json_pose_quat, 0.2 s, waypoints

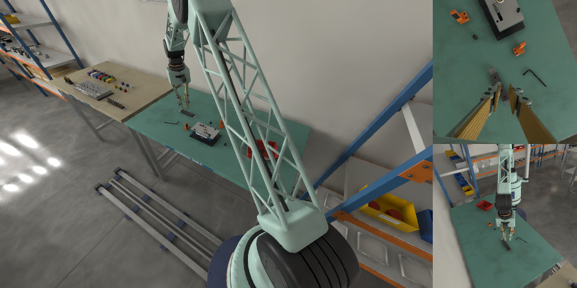R 968 72 90, -2 0 -100, -7 100 0, 24. Base. Head -21 48. Camera 54 182 686, 63 -24 -74, -35 -94 0
{"arm": {"position": [0.968, 0.072, 0.090], "rotation": [0.012, 0.037, -0.999, 0.000], "gripper": 0.024}, "base": [0.000, 0.000, 0.000], "head": [-0.359, 0.834]}

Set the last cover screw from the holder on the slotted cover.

{"arm": {"position": [1.017, 0.083, 0.038], "rotation": [-0.001, 0.119, -0.993, 0.002]}, "head": [-0.356, 0.831]}
